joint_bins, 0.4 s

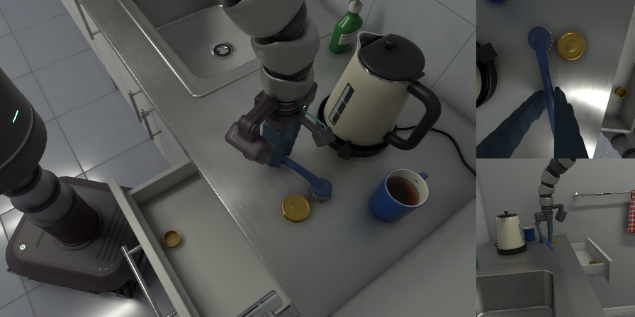R joints -9 25 3 12 -3 19 -146, 697 53 38, 4 -2 -100, -48 -88 0, 20. Torso joints 302. Camera 677 -307 648, -8 49 -87, 98 19 2

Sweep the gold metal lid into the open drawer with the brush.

136 121 130 142 120 116 122 0 128
